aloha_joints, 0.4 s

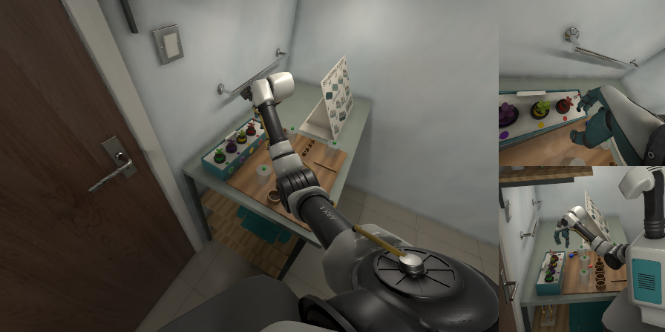R joints 50 19 74 9 -82 8, 651 -403 171, 5 0 -100, 96 -27 5, 48, tips 15 15 124, 24 78 125, 6 78 126, -10 40 65, -21 39 57. Torso joints 324. Base. Head -28 45. Camera 90 -42 623, 58 -33 -74, -47 -88 2
[0.877, 0.330, 1.287, 0.163, -1.435, 0.145, 0.50, 0.015, 0.015, 0.124, 0.024, 0.078, 0.125, 0.006, 0.078, 0.126, -0.010, 0.040, 0.065, -0.021, 0.039, 0.057, 0.324, 0.000, 0.000, 0.000, -0.489, 0.786]

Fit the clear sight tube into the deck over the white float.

[0.539, 0.561, 1.799, 0.391, -1.599, 0.334, 0.50, 0.015, 0.015, 0.124, 0.024, 0.078, 0.125, 0.006, 0.079, 0.126, -0.010, 0.040, 0.066, -0.022, 0.040, 0.059, 0.324, 0.000, 0.000, 0.000, -0.488, 0.786]
